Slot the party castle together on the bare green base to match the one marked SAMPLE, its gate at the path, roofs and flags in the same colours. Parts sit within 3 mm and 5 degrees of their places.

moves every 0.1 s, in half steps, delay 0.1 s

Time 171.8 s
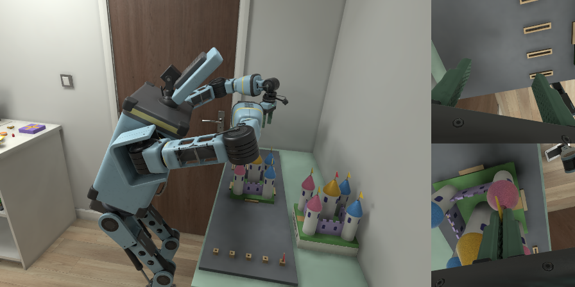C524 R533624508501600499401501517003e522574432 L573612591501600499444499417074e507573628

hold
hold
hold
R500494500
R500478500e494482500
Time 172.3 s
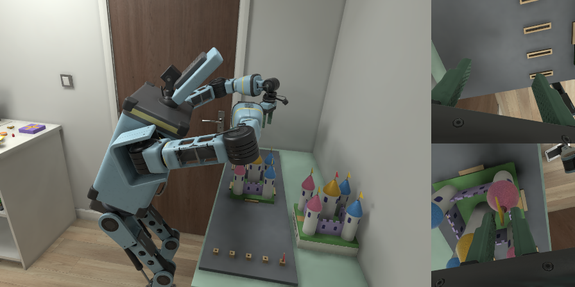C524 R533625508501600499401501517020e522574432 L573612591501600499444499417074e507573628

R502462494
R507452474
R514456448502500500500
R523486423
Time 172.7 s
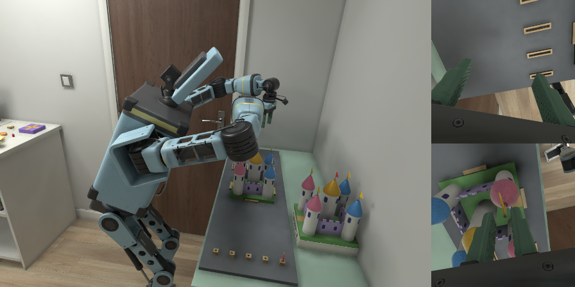C524 R533617505501600499401501517020e520570430 L573612591501600499444499417074e507572628

R529520405502500500500e471524417
R531534399502500500500
R529534401502498500503
R529534401502498500500
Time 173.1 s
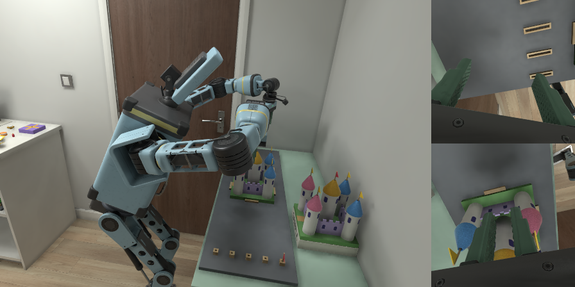C524 R540620483501600502401501517020e512577409 L573612591501600499444499417074e507573628

R531534401502500498500
R531534401502500498500e452528436
R529534401502500500500e452524444
R529534401502500500500e454526450
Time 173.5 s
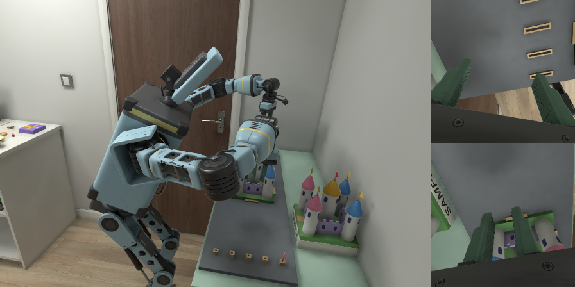C524 R547627461501600504401501516023e502584394 L573612591501600499444499417074e507572628

R529536399502500500500e455528456
R529532399502498498500e457522463
R529532403502498498500
R529534405502500500500
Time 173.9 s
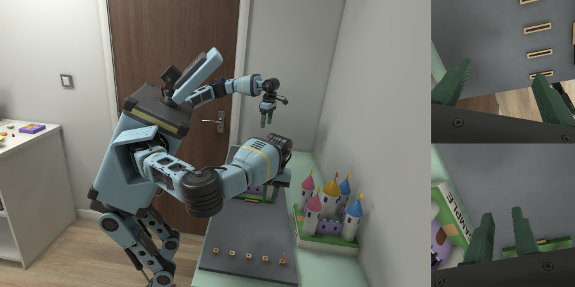C524 R553634442501600506401500515023e494588388 L573612591501600499444499417074e507573628

R529532405502500500500
R527528413
R523528427502500498500
R516530447
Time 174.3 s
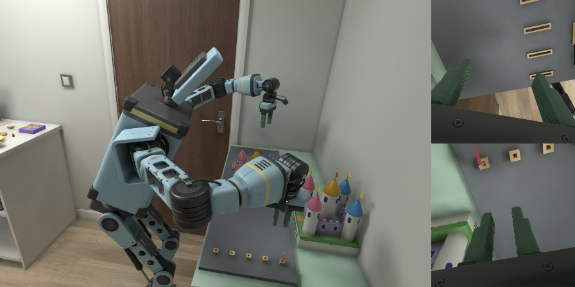C524 R560642419501600508401500514023e488594383 L573612591501600499444499417074e507573628

R509532464
R507528480
R502522494
R500510500
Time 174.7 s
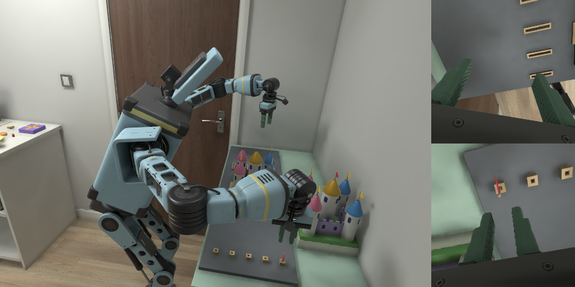C524 R562647413501600509401500514023e488596382 L573612591501600499444499417074e507573628

hold
R500500500
hold
hold
R502520500e504496502
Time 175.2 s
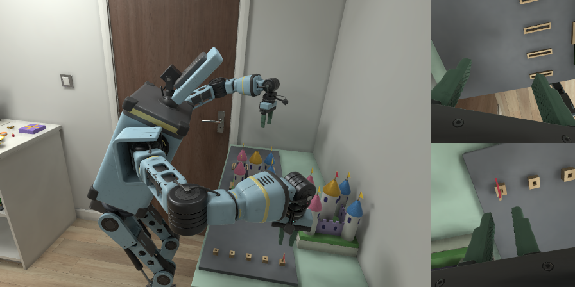C524 R561649413501600509401500514023e488596382 L573612591501600499444499417074e507573628

R502540500500500502500e504506502
R502550500e504514502
R502552500
R502540500498500500500
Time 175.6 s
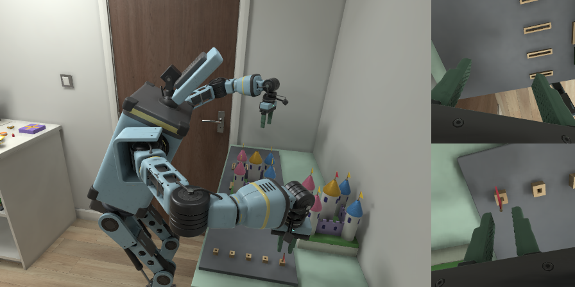C524 R562659413501600509401499514023e489598383 L573612591501600499444499417074e507572628

R500530500
R500512500
R500504500
R500500500
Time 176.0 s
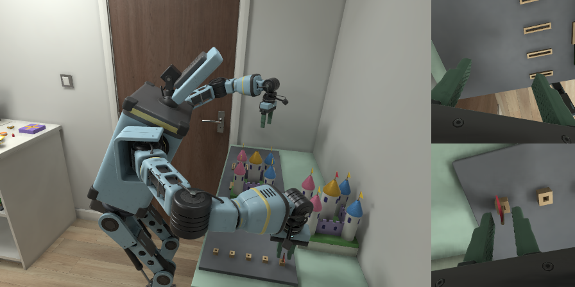C524 R562663413500600508401499514023e489599383 L573612591501600499444499417074e507572628

R500500500500500500478
hold
hold
hold
R500496500
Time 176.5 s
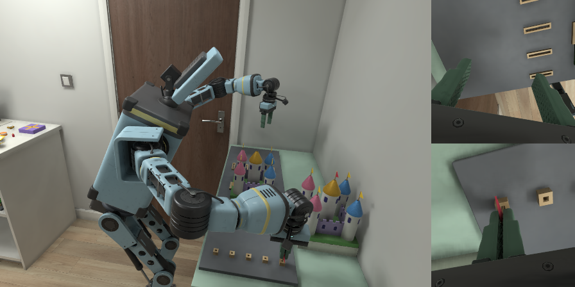C524 R562663413500600508401499514003e489599383 L573612591501600499444499417074e507572628

R500480500
R500458500
R500432502
R498412506
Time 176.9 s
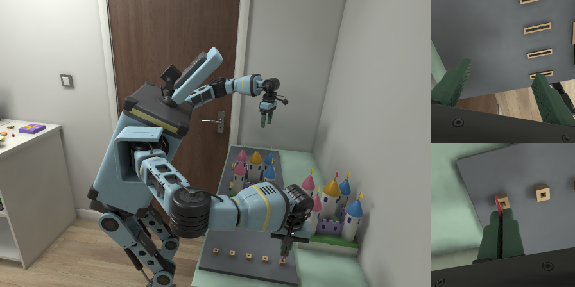C524 R562658412500600508401499514003e489598383 L573612591501600499444499417074e507572628

R497402518500498500500e504466504
R497402534e514464510
R496412558e521466517
R493426576498500502500e527466523
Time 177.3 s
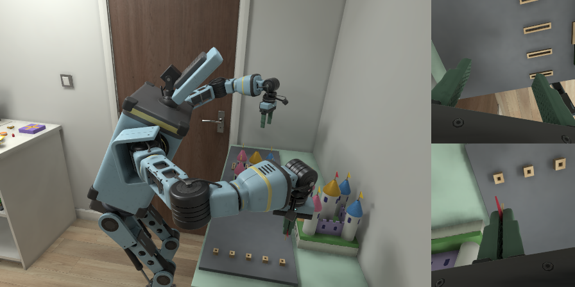C524 R562638416501600508401500514003e490592384 L573612591500600499444499417074e507573628

R493446592
R493464600498500500500
R490472604498500500500
R490472606
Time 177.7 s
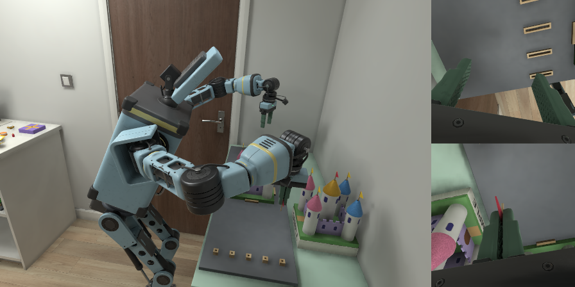C524 R560624439501600505401500514003e499585392 L573612591500600499444499417074e507572628

R490474608498500502500e546474550
R490476608e544468556 Le498498500
R492476606498500500500
R490476606
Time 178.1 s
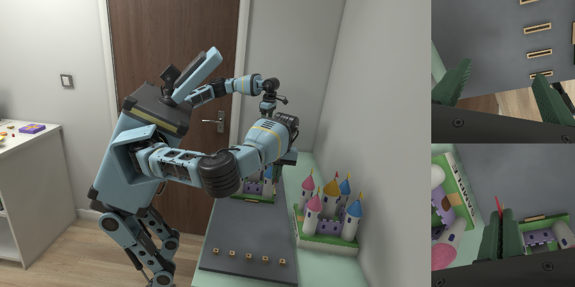C524 R558619462500600504401500514003e509579405 L573612591500600499444499417074e507572628

R490472606498500500500
R490476606e537468579
R490476608498502500500
R490476606
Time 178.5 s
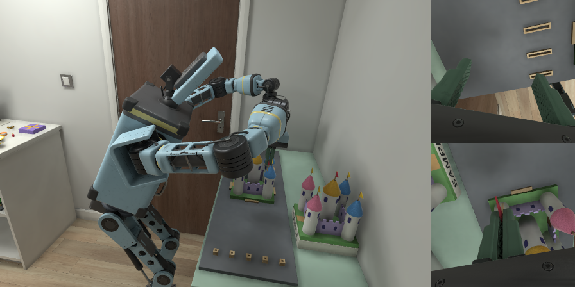C524 R556613483500600502401500514003e516574417 L573612591500600499444499417074e507572628

R490476604498500500500
R491474600
R491478592e509476582
R493484582498500500500
